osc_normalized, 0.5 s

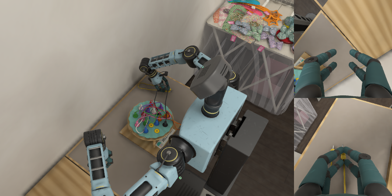R 448 -326 52, -55 -23 -80, -39 92 0, 0, tips 19 -4 132, 19 7 133, -19 10 133, -19 -6 133. L 363 337 230, 0 0 -100, 68 73 0, 30, tips 18 23 131, 19 -23 131, -19 -23 131, -19 23 131. Base. Camera -100 628 1360, 36 -50 -79, -81 -59 0

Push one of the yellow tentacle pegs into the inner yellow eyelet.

[-0.001, -0.013, 0.172, 0.045, -0.069, 0.284, 1.00, 0.000, 0.045, -0.032, 0.000, -0.066, -0.060, 0.000, -0.071, -0.066, 0.000, 0.070, -0.066, -0.003, 0.000, 0.001, 0.000, 0.000, 0.000, 0.47, 0.000, 0.000, 0.000, 0.000, 0.000, 0.000, 0.000, 0.000, 0.000, 0.000, 0.000, 0.000, 0.000, 0.000, 0.000]
